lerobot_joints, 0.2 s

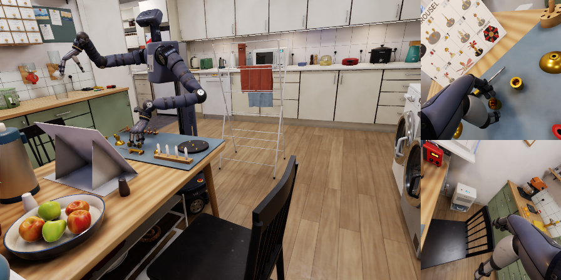R joints 85 19 -57 90 50 -103 55, 607 -61 1187, 0 0 -100, 100 0 0, 96, tips 15 -12 123, 21 106 124, 4 106 125, -13 107 122, -28 104 102. L joints -22 39 7 114 16 -60 38, 401 418 787, 0 0 -100, -92 -38 0, 33, tips 15 -23 124, 24 -71 125, 6 -71 125, -10 -40 66, -21 -39 59. Torso joints 739. Base. Camera 719 1752 1270, -48 -80 -35, -84 53 -7
{"right_j1.pos": 85.1, "right_j2.pos": 19.0, "right_j3.pos": -57.1, "right_j4.pos": 90.4, "right_j5.pos": 49.7, "right_j6.pos": -103.2, "right_j7.pos": 54.8, "right_grip.pos": 100, "right_thumb_x.pos": 14.9, "right_thumb_y.pos": -12.1, "right_thumb_z.pos": 123.1, "right_index_x.pos": 21.1, "right_index_y.pos": 105.6, "right_index_z.pos": 124.2, "right_middle_x.pos": 4.0, "right_middle_y.pos": 106.3, "right_middle_z.pos": 125.3, "right_ring_x.pos": -12.5, "right_ring_y.pos": 106.7, "right_ring_z.pos": 121.6, "right_little_x.pos": -28.2, "right_little_y.pos": 104.4, "right_little_z.pos": 102.2, "left_j1.pos": -22.3, "left_j2.pos": 38.9, "left_j3.pos": 6.5, "left_j4.pos": 113.9, "left_j5.pos": 16.4, "left_j6.pos": -60.2, "left_j7.pos": 38.3, "left_grip.pos": 34, "left_thumb_x.pos": 15.0, "left_thumb_y.pos": -23.2, "left_thumb_z.pos": 124.2, "left_index_x.pos": 23.8, "left_index_y.pos": -70.7, "left_index_z.pos": 125.1, "left_middle_x.pos": 6.0, "left_middle_y.pos": -71.3, "left_middle_z.pos": 124.9, "left_ring_x.pos": -9.7, "left_ring_y.pos": -40.0, "left_ring_z.pos": 66.3, "left_little_x.pos": -20.9, "left_little_y.pos": -39.1, "left_little_z.pos": 59.3, "t1.pos": 739.2, "forward.pos": 0.0, "left.pos": 0.0, "turn_left.pos": 0.0}

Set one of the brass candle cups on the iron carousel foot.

{"right_j1.pos": 85.1, "right_j2.pos": 19.0, "right_j3.pos": -57.1, "right_j4.pos": 90.4, "right_j5.pos": 49.7, "right_j6.pos": -103.2, "right_j7.pos": 54.8, "right_grip.pos": 100, "right_thumb_x.pos": 14.9, "right_thumb_y.pos": -12.0, "right_thumb_z.pos": 123.1, "right_index_x.pos": 21.1, "right_index_y.pos": 105.6, "right_index_z.pos": 124.3, "right_middle_x.pos": 3.9, "right_middle_y.pos": 106.3, "right_middle_z.pos": 125.3, "right_ring_x.pos": -12.6, "right_ring_y.pos": 106.7, "right_ring_z.pos": 121.6, "right_little_x.pos": -28.2, "right_little_y.pos": 104.3, "right_little_z.pos": 102.2, "left_j1.pos": -22.2, "left_j2.pos": 38.5, "left_j3.pos": 6.3, "left_j4.pos": 113.4, "left_j5.pos": 16.1, "left_j6.pos": -59.6, "left_j7.pos": 38.2, "left_grip.pos": 27, "left_thumb_x.pos": 14.9, "left_thumb_y.pos": -27.3, "left_thumb_z.pos": 124.2, "left_index_x.pos": 23.8, "left_index_y.pos": -66.7, "left_index_z.pos": 125.1, "left_middle_x.pos": 6.0, "left_middle_y.pos": -67.3, "left_middle_z.pos": 124.9, "left_ring_x.pos": -9.8, "left_ring_y.pos": -40.1, "left_ring_z.pos": 66.5, "left_little_x.pos": -21.5, "left_little_y.pos": -39.2, "left_little_z.pos": 60.0, "t1.pos": 739.2, "forward.pos": 0.0, "left.pos": 0.0, "turn_left.pos": 0.0}
